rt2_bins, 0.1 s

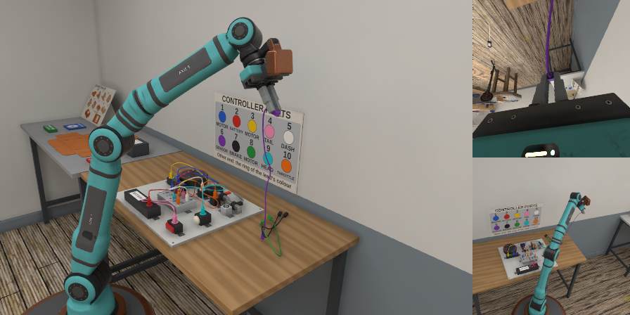R 348 -624 524, -10 -58 -81, 99 -17 0, 12. Base. Camera -463 -1189 725, 72 61 -33, 66 -75 3

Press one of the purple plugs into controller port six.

0 131 128 131 130 128 135 255 128 128 128
